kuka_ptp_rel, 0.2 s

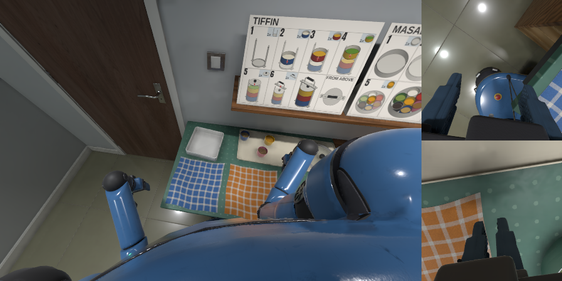R joints 53 2 107 -1 -109 -28, 296 -502 85, -1 0 -100, -43 -90 1, 15. L joints 8 -9 121 1 -104 -8, 398 255 105, 15 0 -99, 0 -100 0, 70. Torso joints 719. Base. Camera 98 -20 853, 54 -16 -83, -28 -96 0

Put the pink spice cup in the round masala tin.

R: PTP_REL {A1 -6.57, A2 3.08, A3 -3.61, A4 0.03, A5 0.52, A6 6.58}
L: PTP_REL {A1 0.01, A2 -0.05, A3 0.07, A4 0.00, A5 0.00, A6 -0.01}
